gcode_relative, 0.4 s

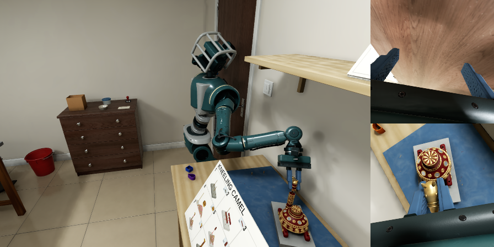R 140 -745 166, -21 -53 -82, -92 39 -1, 18. L 213 456 408, 82 16 -55, 17 -98 -3, 110. Base. Camera -394 -1270 733, 17 89 -41, 98 -20 -3

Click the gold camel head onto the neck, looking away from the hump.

T1 G91 G1 X-0.2 Y0.5 Z-9.8 A0.0 B0.0 C0.0 S0.0
